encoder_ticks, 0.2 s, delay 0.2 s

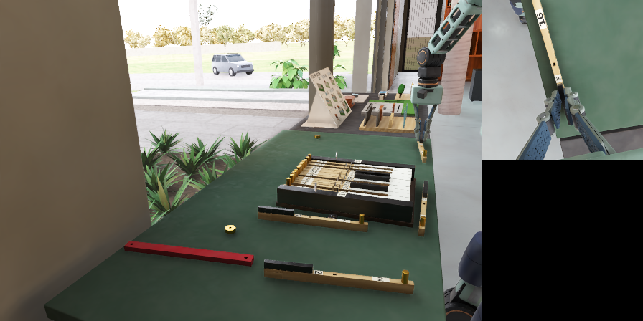R joints 85 61 21 78 -26 45 -150, 211 -563 32, 1 -1 -100, 100 8 1, 9. Torso joints 445. Base. Camera 243 867 405, 42 -85 -32, -90 -43 -5
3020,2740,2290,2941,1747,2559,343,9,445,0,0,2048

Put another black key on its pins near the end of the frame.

3019,2731,2289,2951,1750,2556,353,0,445,0,0,2048
